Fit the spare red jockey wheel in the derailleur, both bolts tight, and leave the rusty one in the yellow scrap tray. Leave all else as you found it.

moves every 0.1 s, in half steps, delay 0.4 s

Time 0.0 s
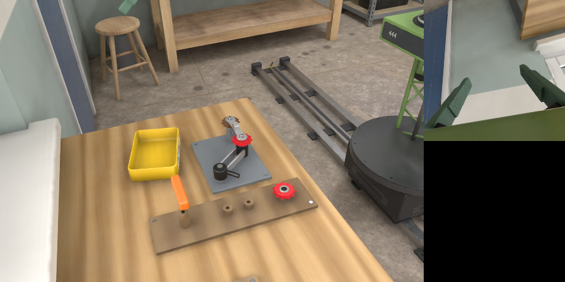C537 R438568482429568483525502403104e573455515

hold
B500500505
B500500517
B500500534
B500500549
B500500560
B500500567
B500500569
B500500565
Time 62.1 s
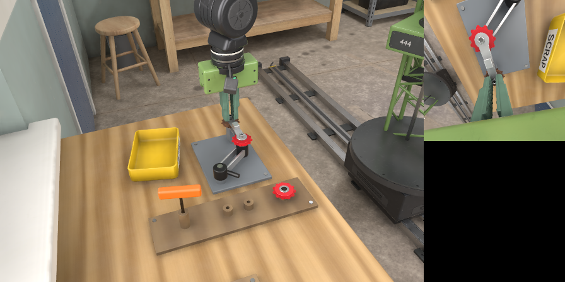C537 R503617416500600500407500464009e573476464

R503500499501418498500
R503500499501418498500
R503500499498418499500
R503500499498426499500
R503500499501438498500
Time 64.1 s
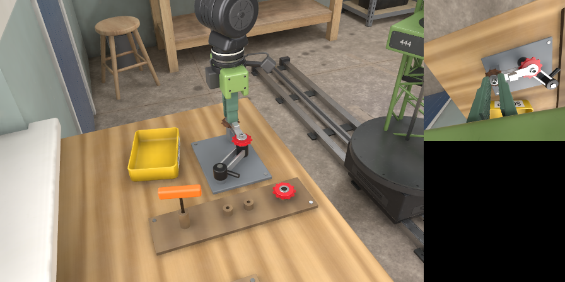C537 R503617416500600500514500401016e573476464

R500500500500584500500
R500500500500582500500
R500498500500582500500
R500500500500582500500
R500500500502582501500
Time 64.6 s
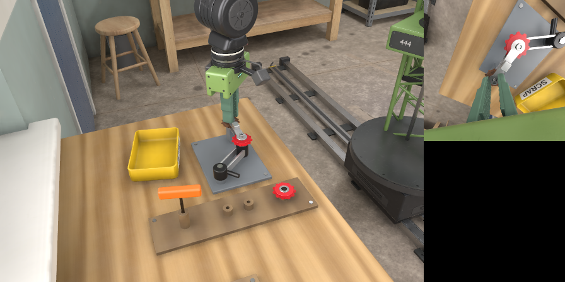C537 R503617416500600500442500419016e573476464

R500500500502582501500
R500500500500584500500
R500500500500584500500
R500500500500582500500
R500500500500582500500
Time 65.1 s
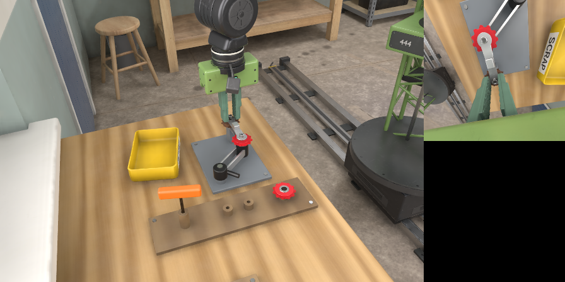C537 R503617416500600501402500482016e573476463

R500500500500582500500
R500500500500582500500
R500500500500584500500
R500500500500584500500
R500500500500582500500
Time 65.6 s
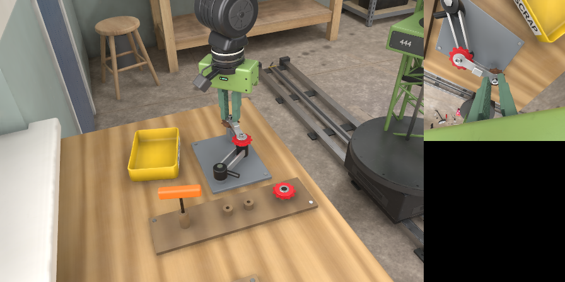C537 R503617416500600500414500550016e573476464

R500500500500582500500
R500500500500582500500
R500500500500582500500
R500500500502584501500
R500500500502584501500
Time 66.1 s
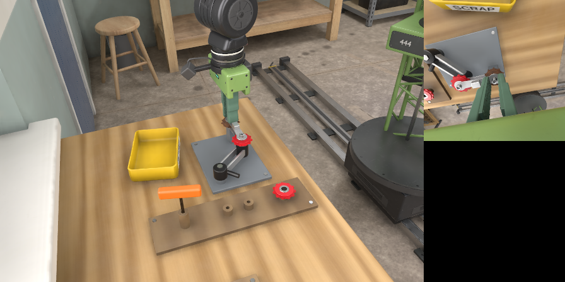C537 R503617416500600500482500598016e573476464

R501500498500582500500
R500498500500582500500
R500500500500582500500
R500500500500582500500
R500500500500584500500
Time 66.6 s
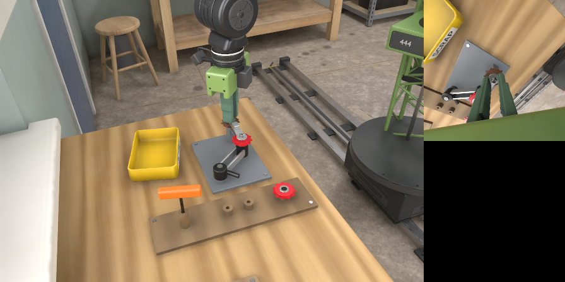C537 R503617416500600501550499587016e573476463

R500500500500578500500
R500500500500570500500
R500500500502550501500
R500500500502522501500
R500500500500506500500
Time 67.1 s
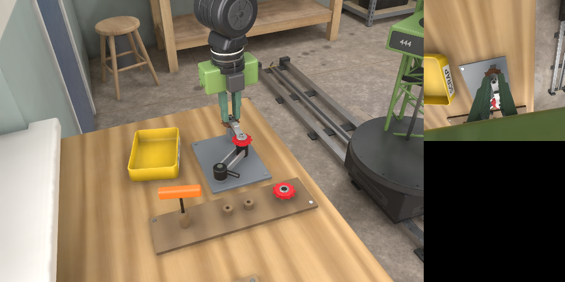C537 R503617416501600500596499527016e573476464

hold
hold
hold
R498500499500498500484
hold
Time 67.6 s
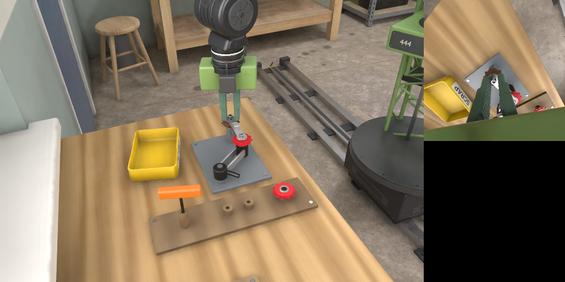C537 R503617416501600501599500490016e573476464

hold
hold
R500500500500496500500
R500500500500474500500
R500500500500450500500
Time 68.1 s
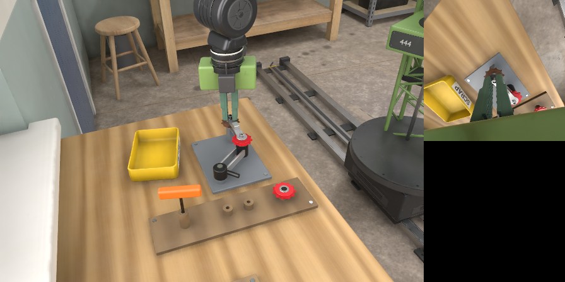C537 R503617416501600500600499490009e573476464

R500500500500432500500
R500500500500422500500
R500500500498418499500
R500500500498418499500
R500500500500418500500
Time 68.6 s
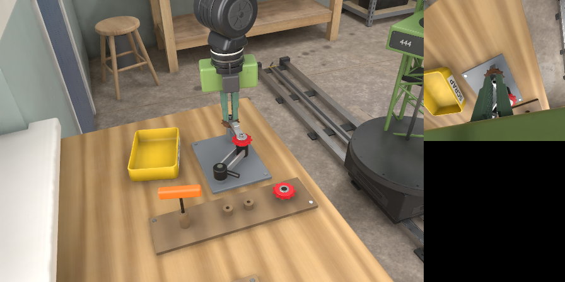C537 R503617416500600501597500523009e573476463

R500500500500416500500
R500500500500416500500
R500500500500418500500
R498500499500418500500
R498500499500418500500
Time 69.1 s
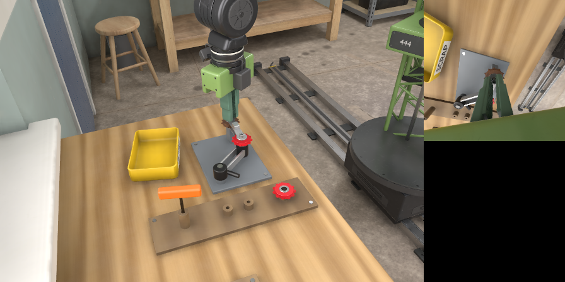C537 R503617416500600500553500585009e573476464

R498500499500418500500
R498500499498416499500
R499500497498416499500
R499500497500418500500
R498500499500418500500
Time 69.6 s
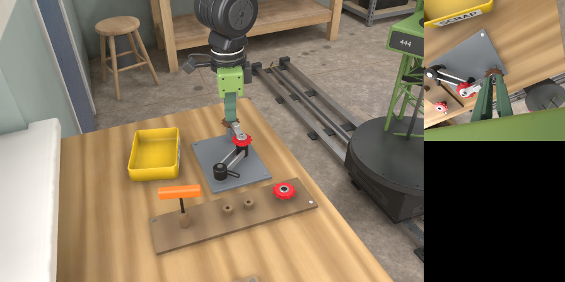C537 R503617416500600501478499598009e573476464

R499500497500418500500
R499500497499418502500
R499500497498416499500
R499500497498416499500
R499500497500418500500
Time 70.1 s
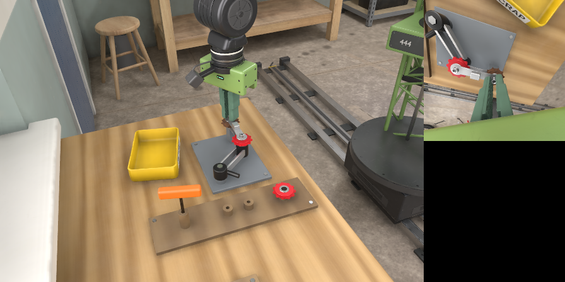C537 R503617416501600501420500560009e573476464

R499500497500418500500
R501500498498416499500
R501500498498416499500
R501500498500418500500
R501500498500418500500
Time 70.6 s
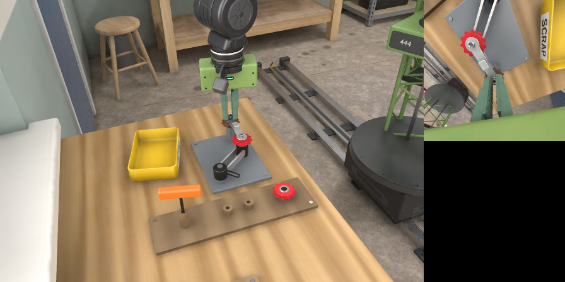C537 R503617416500600501401501487009e573476464

R501500498498418499500
R501500498498418499500
R501500498500416500500
R501500498500416500500
R501500498500418500500
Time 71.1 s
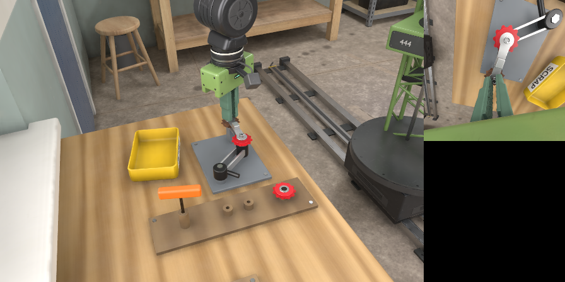C537 R502617416500600501445501416009e573476464

R501500498498426499500
R501500498498438499500
R500500500500464500500
R500500500500488500500
hold
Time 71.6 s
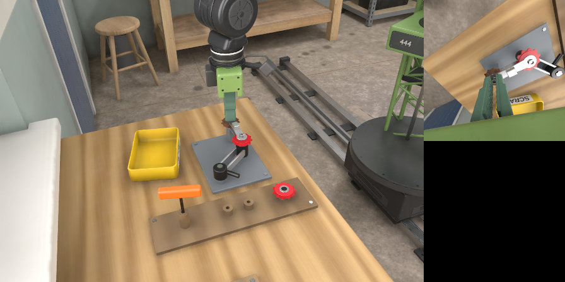C537 R502617416500600501511501401009e573476464

hold
R501494498
R501488498
R500484500
R500484500
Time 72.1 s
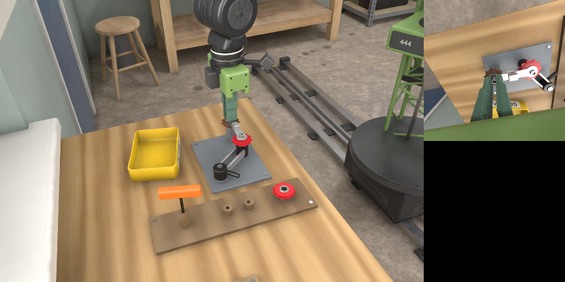C537 R503617416500600500533500406009e573476464

R500480496500504500500
R502476483500510500500
R506484455500530500500
R510498428500550500500
R510506412500560500500
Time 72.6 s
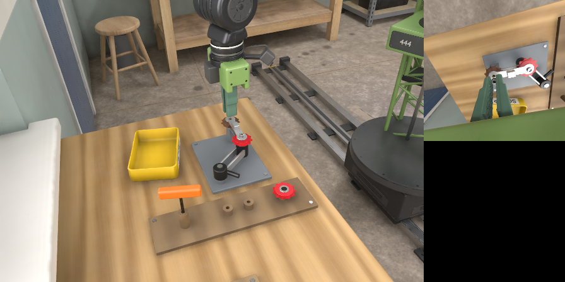C537 R503613415500600500532500405009e575474465

R511504406500564500500
R510504403500568500500
R510510403500570500500
R510518407499568502500
R510526412499564502500
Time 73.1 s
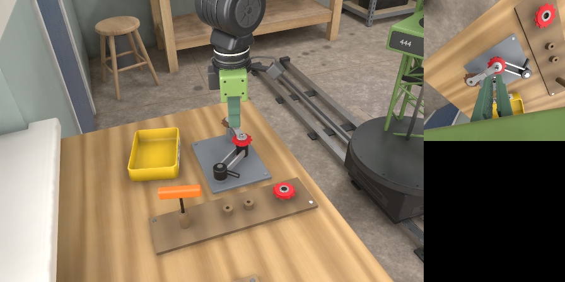C537 R505611399500600500494500400009e577477457

R509534418500560500500
R506538430500556500500
R506534451499540502500
R503528470499524502500
R501524485498512499500
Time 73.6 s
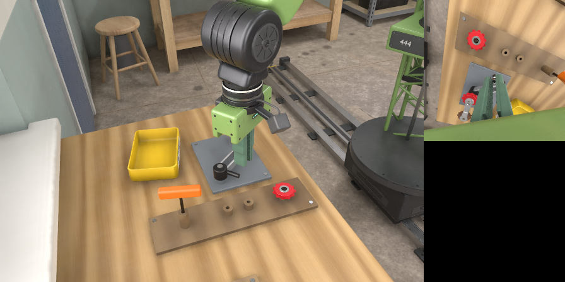C537 R507615374500600501437500423009e578488442

R500524496
hold
R502504501
hold
R500500500
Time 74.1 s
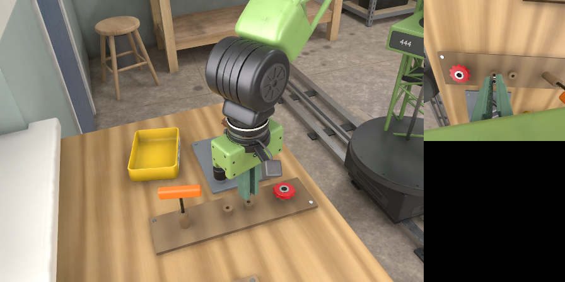C537 R508624364500600500418500442009e577498433

hold
R498504499
R498510499
R500512500
R500512500
R500512500
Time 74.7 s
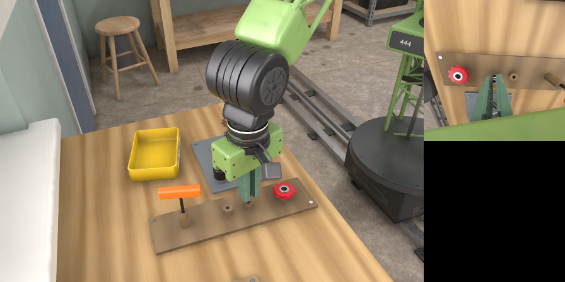C537 R508625364500600500418500442009e577499433

R500512500
hold
hold
hold
R500500500500500500510
